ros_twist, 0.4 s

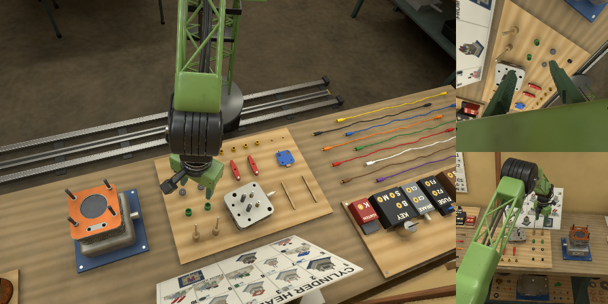R 1031 -47 194, 0 0 -100, -50 -86 0, 62. Base. Camera 1339 -40 864, -53 9 -85, 4 100 9

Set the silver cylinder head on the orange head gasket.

twist: {linear: {x: -0.017, y: 0.220, z: -0.091}, angular: {x: 0.01, y: 0.00, z: -0.87}}
gripper: {position: 0.062}
cmd_vel: {linear: {x: 0.000, y: 0.000}, angular: {z: 0.000}}
